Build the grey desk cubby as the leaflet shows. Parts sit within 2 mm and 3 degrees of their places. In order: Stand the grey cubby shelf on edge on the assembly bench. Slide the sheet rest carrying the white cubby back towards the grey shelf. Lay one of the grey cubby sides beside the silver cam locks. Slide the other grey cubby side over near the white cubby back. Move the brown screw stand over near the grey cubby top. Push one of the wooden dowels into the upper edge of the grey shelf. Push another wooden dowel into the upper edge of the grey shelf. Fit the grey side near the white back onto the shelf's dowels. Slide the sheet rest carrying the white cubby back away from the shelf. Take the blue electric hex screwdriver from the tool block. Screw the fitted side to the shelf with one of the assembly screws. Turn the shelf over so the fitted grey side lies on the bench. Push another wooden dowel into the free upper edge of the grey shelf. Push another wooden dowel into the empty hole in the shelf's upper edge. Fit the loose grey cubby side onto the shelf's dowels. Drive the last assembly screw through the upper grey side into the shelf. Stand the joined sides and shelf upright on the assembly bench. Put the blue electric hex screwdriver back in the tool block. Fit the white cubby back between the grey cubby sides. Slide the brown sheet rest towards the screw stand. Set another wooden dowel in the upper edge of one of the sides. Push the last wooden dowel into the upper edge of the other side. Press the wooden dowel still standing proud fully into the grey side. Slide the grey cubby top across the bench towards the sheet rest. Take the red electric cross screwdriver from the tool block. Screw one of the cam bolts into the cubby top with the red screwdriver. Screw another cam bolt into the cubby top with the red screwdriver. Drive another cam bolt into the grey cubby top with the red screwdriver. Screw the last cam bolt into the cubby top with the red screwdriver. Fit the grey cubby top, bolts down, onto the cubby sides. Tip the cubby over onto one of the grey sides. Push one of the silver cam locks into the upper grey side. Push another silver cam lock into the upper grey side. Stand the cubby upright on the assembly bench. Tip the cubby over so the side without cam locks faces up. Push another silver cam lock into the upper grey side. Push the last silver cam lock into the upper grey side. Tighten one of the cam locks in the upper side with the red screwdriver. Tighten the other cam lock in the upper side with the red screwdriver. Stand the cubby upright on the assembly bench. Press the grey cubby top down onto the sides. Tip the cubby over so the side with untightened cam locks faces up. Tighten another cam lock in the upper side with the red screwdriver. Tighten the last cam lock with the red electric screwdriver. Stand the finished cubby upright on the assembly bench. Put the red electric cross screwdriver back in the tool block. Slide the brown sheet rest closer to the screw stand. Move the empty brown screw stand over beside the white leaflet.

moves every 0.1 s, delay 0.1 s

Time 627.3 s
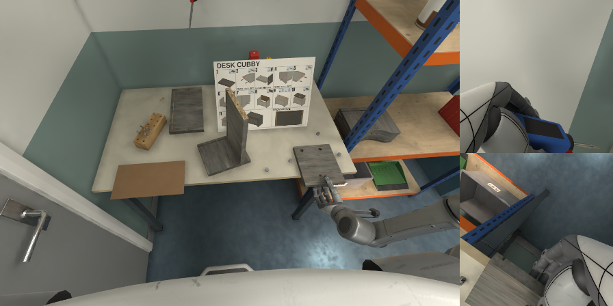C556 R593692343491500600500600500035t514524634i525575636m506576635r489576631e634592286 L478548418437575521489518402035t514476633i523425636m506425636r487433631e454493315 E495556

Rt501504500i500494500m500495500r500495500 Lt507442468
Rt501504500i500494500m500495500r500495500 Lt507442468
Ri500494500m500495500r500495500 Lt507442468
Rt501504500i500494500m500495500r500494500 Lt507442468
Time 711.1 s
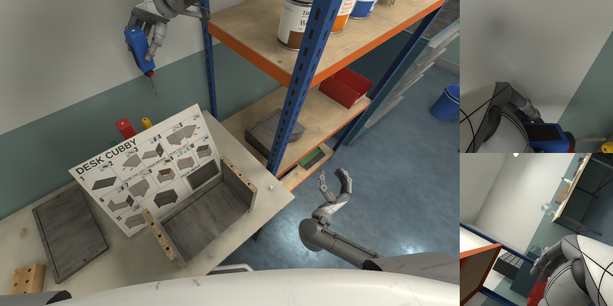C556 R590667340491479597600499509046t514520634i525582635m506582635r488583632e616628241 L438589393455581463565501424035t514478633i525427636m506427636r489427631e433510323 E495556

L499542500
L500543500
L501543502
L503542505
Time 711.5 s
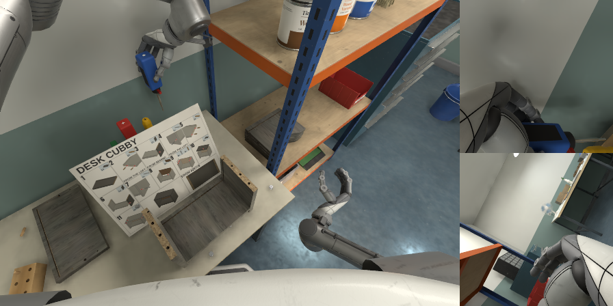C556 R590667340491479597600499509046t514520634i525582635m506582635r488583632e616628242 L438607394455581463565502424035t514478633i525427636m506427636r489427631e435523328 E495556

L505540508
L506536509
L505532509
L504524508
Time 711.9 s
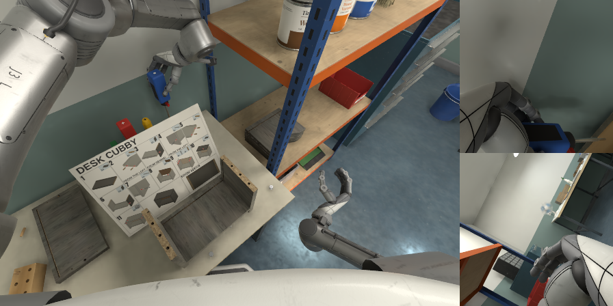C556 R590667340491479597600499509046t514520634i525582635m506582635r488583632e616628241 L441624398455581463565502424035t514478633i525427636m506427636r489427631e441537330 E495556

L503516505
L501507502
hold
hold
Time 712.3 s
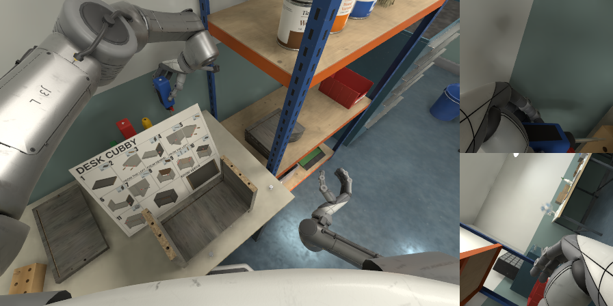C556 R590667340491479597600499509046t514520634i525582635m506582635r488583632e616628241 L442631401455581463565502424035t514478633i525427636m506427636r489427631e446547331 E495556

hold
L499498498
L498499497
L492504491
L485509485
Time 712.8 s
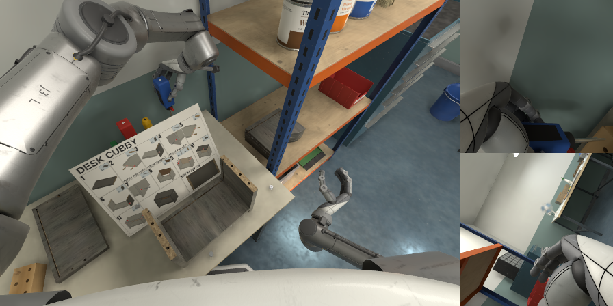C556 R590667340491479597600499509046t514520634i525582635m506582635r488583632e616629241 L442631400455581464565502424035t514478633i525427636m506427636r489427631e445547331 E495556

L483510483
L487509486
L493508492
L497509496
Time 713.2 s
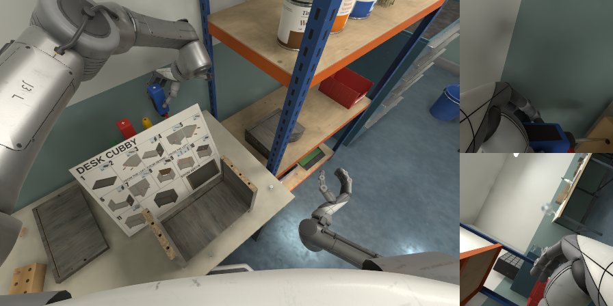C556 R590667340491479597600499509046t514520634i525582635m506582635r488583632e617629241 L436635395455582464565502424035t514478633i525427636m506427636r489427631e439545331 E495556

L500509498
L500510498
L499512499
L498516499
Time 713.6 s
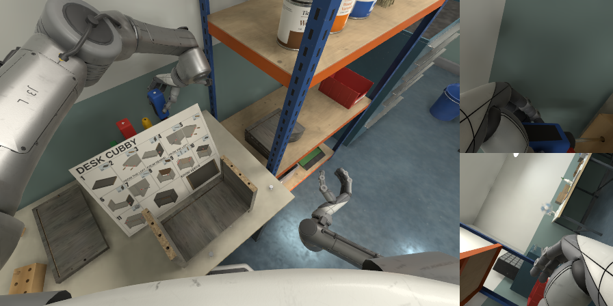C556 R590667340491479597600499509046t514520634i525582635m506582635r488583632e616628241 L436640394455581464565502424035t514478633i525427636m506427636r489427631e439548331 E495556

L499520498
L500521498
L500519498
L500516498
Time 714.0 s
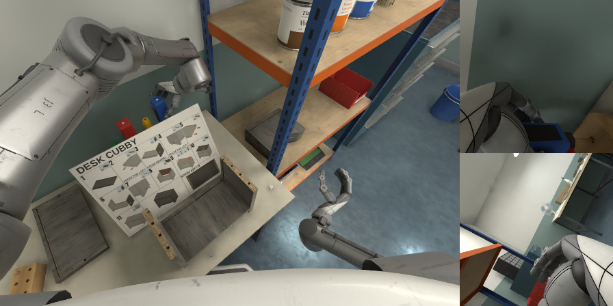C556 R590667340491479597600499509046t514520634i525582635m506582635r488583632e616628241 L436648395455581463565502424035t514478633i525427636m506427636r489427631e441555330 E495556

L499509499
hold
hold
hold
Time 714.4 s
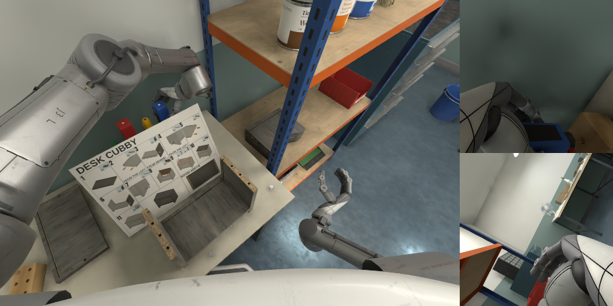C556 R590667340491479597600499509046t514520634i525582635m506582635r488583632e616629241 L436653395455581464565502424035t514478633i525427636m506427636r489427631e443560330 E495556

hold
L500498498500500499500t513439467i496537483m501519492
L501498499
hold
L500498499
Lm499518493
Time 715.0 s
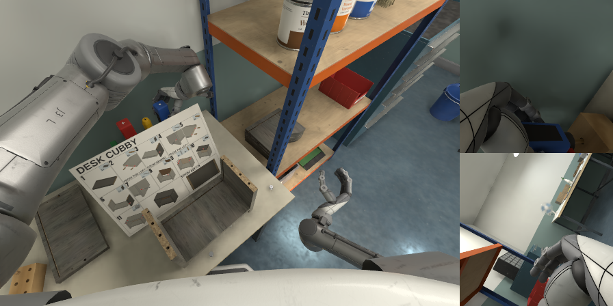C556 R590667340491479597600499509046t514520634i525582635m506582635r488583632e616629241 L436653395455582464565502424035t514478633i525427636m508427636r489427631e443560330 E495556

hold
Lt510449479i496529489m499514495r500508498
Lt503482497i498510498m500505499r500503499
Lt500501500i501500500m501500500r500499500
Li501500500m501500500
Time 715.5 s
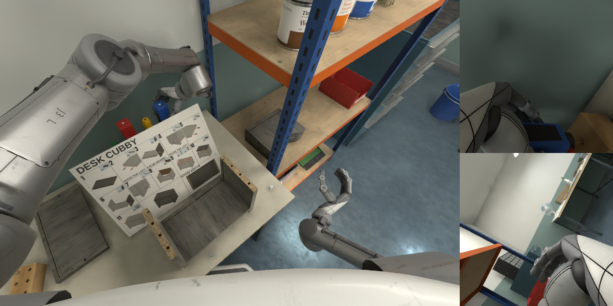C556 R590667340491479597600499509046t514520634i525582635m506582635r488583632e616629241 L436653395455582464565502424036t514479634i524426636m507427636r489427631e443560330 E495556

Lt500500499i501499499m500499499r500499500
Lt500499499r500499500
Lt500501499i500497499m500497499r500497500
Lt500503500i499494500m500493500r500494500
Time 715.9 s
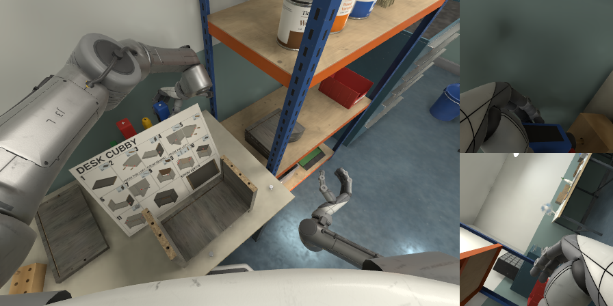C556 R590667340491479597600499509046t514520634i525582635m506582635r488583632e616629242 L436653395455582464565502424041t513482633i526425635m508425635r489425631e443560330 E495556

Lt499504500i499491500m499491500r500491500
Lt499504501i500491500m499490500r500490500
Lt499504501i500492500m499492500r500491500
hold
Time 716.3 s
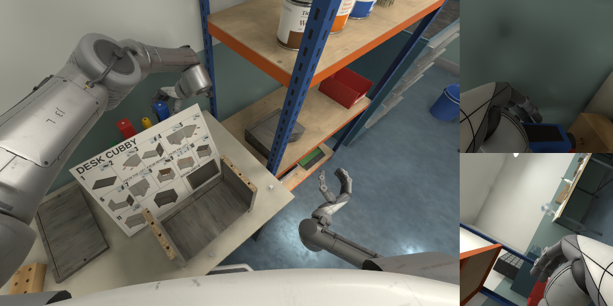C556 R590667340491479597600499509046t514520634i525582635m506582635r488583632e616629242 L436653395455582464565502424055t513486633i525415635m507414635r489414632e443560330 E495556

Lt500501500m500498500
hold
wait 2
L499485498
L499470498
